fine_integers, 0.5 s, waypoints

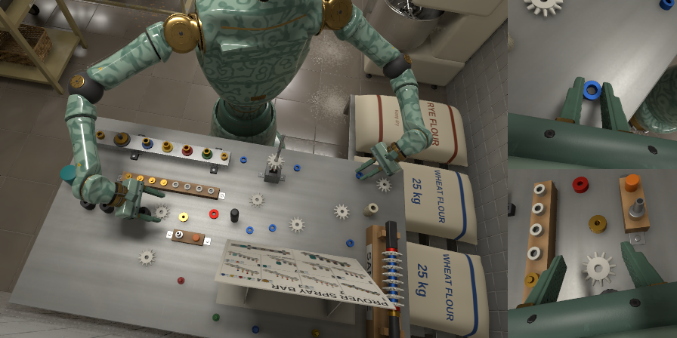R 501 -425 62, 21 67 -71, 95 -31 0, 70. L 540 277 23, 10 -70 -71, -99 -14 -1, 21. Base. Camera 850 -275 1029, -38 17 -91, 27 96 6
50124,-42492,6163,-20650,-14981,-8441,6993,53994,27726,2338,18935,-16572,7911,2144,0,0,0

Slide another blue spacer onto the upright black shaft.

50121,-42514,6162,-20648,-14980,-8444,6993,55896,24116,10995,18929,-16591,7905,0,-1,-1,-1
